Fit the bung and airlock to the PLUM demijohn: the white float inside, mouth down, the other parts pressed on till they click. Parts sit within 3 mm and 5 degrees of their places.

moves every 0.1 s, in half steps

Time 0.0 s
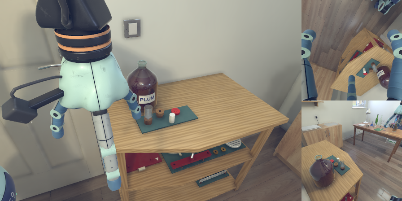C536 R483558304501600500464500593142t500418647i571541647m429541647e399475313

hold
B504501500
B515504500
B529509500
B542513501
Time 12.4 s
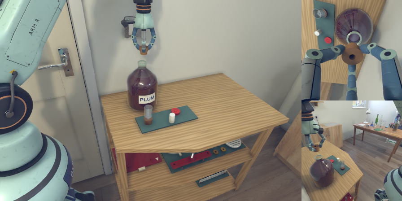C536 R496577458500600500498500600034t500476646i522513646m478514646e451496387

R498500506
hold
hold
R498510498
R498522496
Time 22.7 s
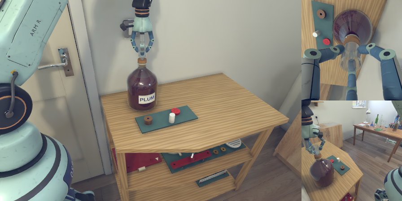C536 R495580459501600499498501600030t500475645i520512644m482511644e451497388

hold
hold
R502510502
R502504502
R502500502
R502498502
R502498502
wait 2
R500496502
R500494502
hold
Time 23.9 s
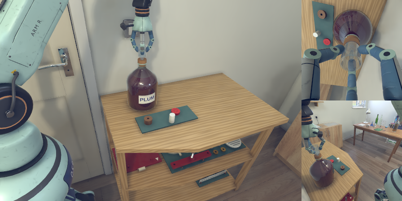C536 R495580459500600498498502600031t500475645i520512645m482511644e451497388

hold
R502498502t500516493i480488489m519489489
R502500502t500500499i499500500m501500500
Rt500498500i501501500m498501500
R500496500t500497500i503502500m497502500
R500482500t500498500
R502462500
R504436496
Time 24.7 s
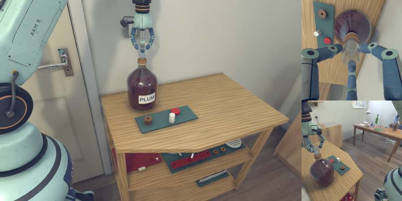C536 R495576459500600498498502600038t500471645i524513645m478513645e450496388

R510424488t500502501i500500501m498500502
R535446463i502501501
R558486439t500498501i501501501m498501501
R566522428t500506498i490495497m509495497
R562548430t500499500i499500500m501500500
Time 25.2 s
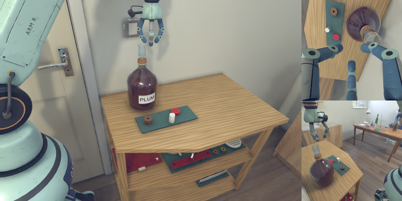C536 R506567447500600499498501600037t500472646i523513646m478513646e453493381

R556566439500500500500t500508498i491495497m509495497
R551576447502500500500t500499502i504502502m496502502
R547580451t500499501
R545582451
R545582451
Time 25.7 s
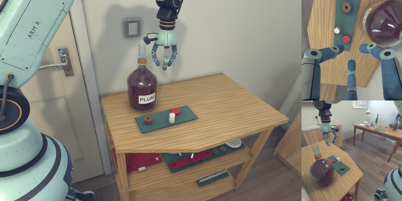C536 R520588432500600499498500600036t500474646i523513647m478513647e461496377

R545584451
R541586457502500498500
R537592461
R527594469
R519598480
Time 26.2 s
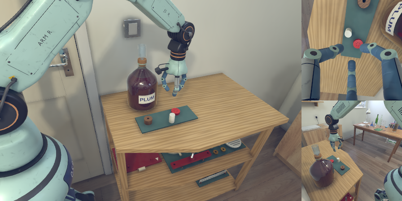C536 R531612421500600500497500600038t500473646i524514647m477513647e471505377

R510598488
R504592496
R500568500
R500544500
R500522498
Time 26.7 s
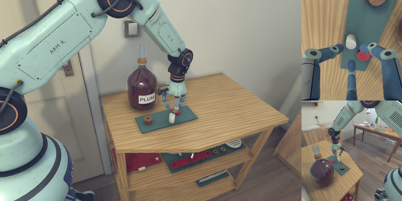C536 R533634419500600500497500600038t500473646i524514647m477513647e479515381

R500506500
hold
hold
R498516498
R496532496500500502500i499499499m501499499
